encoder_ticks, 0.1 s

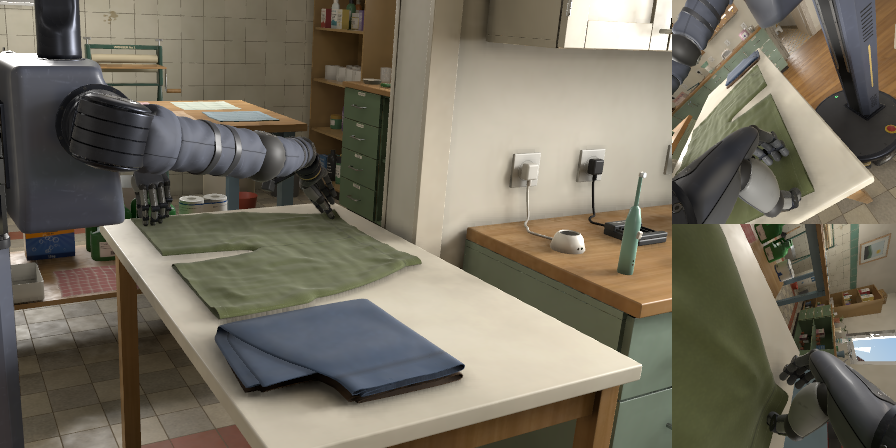R joints 76 -16 -87 33 60 -35 -27, 708 184 21, 56 -15 -82, 27 96 0, 48, tips 15 15 124, 21 78 125, 4 79 125, -12 79 122, -27 81 109. L joints 48 97 -71 127 119 -56 -80, 289 312 17, 0 0 -100, 8 100 0, 48, tips 15 -15 124, 21 -78 125, 4 -79 125, -12 -79 122, -27 -81 109. Torso joints 611. Base. Camera -237 -1320 502, 52 81 -28, 85 -53 5
2911,1861,1053,2422,2734,1652,1738,48,15,15,124,21,78,125,4,79,125,-12,79,122,-27,81,109,2593,3147,1235,3490,3399,1410,1132,48,15,-15,124,21,-78,125,4,-79,125,-12,-79,122,-27,-81,109,611,0,0,2048

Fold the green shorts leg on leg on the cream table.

2904,1854,1055,2405,2737,1660,1726,48,15,15,124,21,78,125,4,79,125,-12,80,122,-27,82,109,2590,3144,1233,3486,3398,1413,1128,48,15,-15,124,21,-78,125,4,-79,125,-12,-79,121,-27,-81,109,611,0,0,2048
